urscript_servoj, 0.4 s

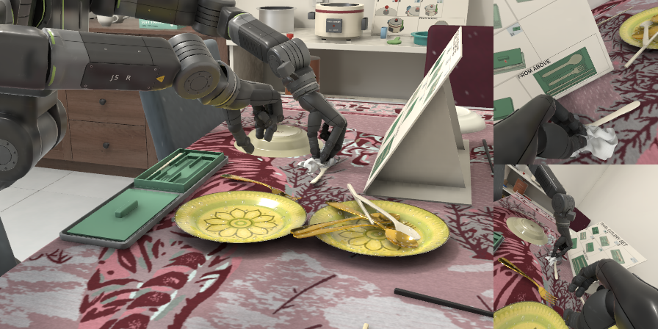R joints 80 81 -84 114 115 -29 -38, 460 -254 888, 21 27 -94, 58 74 34, 25, tips 15 27 124, 24 67 125, 6 67 125, -10 40 66, -22 39 60. L joints 84 21 -96 76 64 -48 55, 591 2 770, -15 -20 -97, -96 26 10, 0, tips 17 -39 126, 24 -50 126, 6 -46 125, -10 -43 56, -22 -42 51. Torso joints 227. Base. Camera 479 -1302 1197, -3 95 -32, 100 3 -1
servoj([1.3891, 1.4067, -1.4745, 1.9956, 2.0038, -0.5140, -0.6702]) # right
rq_move(189) # right
set_thumb([0.015, 0.027, 0.124]) # right
set_index([0.024, 0.067, 0.125]) # right
set_middle([0.006, 0.067, 0.125]) # right
set_ring([-0.010, 0.040, 0.066]) # right
set_little([-0.022, 0.039, 0.060]) # right
servoj([1.4642, 0.3597, -1.6726, 1.3320, 1.1215, -0.8291, 0.9669]) # left
rq_move(255) # left
set_thumb([0.017, -0.039, 0.126]) # left
set_index([0.024, -0.050, 0.126]) # left
set_middle([0.006, -0.046, 0.125]) # left
set_ring([-0.010, -0.043, 0.056]) # left
set_little([-0.022, -0.042, 0.051]) # left
set_torso([0.227])
set_base([0.000, 0.000, 0.0000])

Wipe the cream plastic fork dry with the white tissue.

servoj([1.3889, 1.4069, -1.4743, 1.9952, 2.0046, -0.5141, -0.6710]) # right
set_thumb([0.015, 0.028, 0.124]) # right
set_ring([-0.010, 0.041, 0.067]) # right
set_little([-0.021, 0.039, 0.060]) # right
servoj([1.4668, 0.3255, -1.6666, 1.3249, 1.1078, -0.8484, 0.9936]) # left
set_thumb([0.016, -0.052, 0.122]) # left
set_index([0.022, -0.044, 0.124]) # left
set_middle([0.005, -0.043, 0.123]) # left
set_little([-0.021, -0.041, 0.051]) # left
